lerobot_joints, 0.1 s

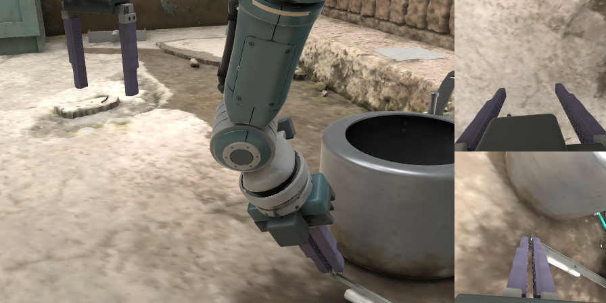R joints 5 47 -77 68 -29 -37 -84, 207 -367 49, 47 -27 -84, 7 -94 34, 6. L joints 36 3 -73 90 36 -97 75, 241 -22 220, 0 0 -100, 0 -100 0, 80. Torso joints 10. Camera -283 -490 402, 81 43 -39, 46 -89 -1
{"right_j1.pos": 4.5, "right_j2.pos": 47.0, "right_j3.pos": -77.2, "right_j4.pos": 67.6, "right_j5.pos": -29.1, "right_j6.pos": -37.0, "right_j7.pos": -83.9, "right_grip.pos": 7, "left_j1.pos": 36.1, "left_j2.pos": 3.4, "left_j3.pos": -73.4, "left_j4.pos": 90.5, "left_j5.pos": 35.7, "left_j6.pos": -97.4, "left_j7.pos": 74.8, "left_grip.pos": 100, "t1.pos": 10.0}

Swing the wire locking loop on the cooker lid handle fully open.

{"right_j1.pos": 9.3, "right_j2.pos": 46.3, "right_j3.pos": -86.3, "right_j4.pos": 66.5, "right_j5.pos": -28.3, "right_j6.pos": -39.1, "right_j7.pos": -104.4, "right_grip.pos": 10, "left_j1.pos": 36.1, "left_j2.pos": 3.4, "left_j3.pos": -73.4, "left_j4.pos": 90.4, "left_j5.pos": 35.7, "left_j6.pos": -97.4, "left_j7.pos": 74.8, "left_grip.pos": 100, "t1.pos": 10.0}
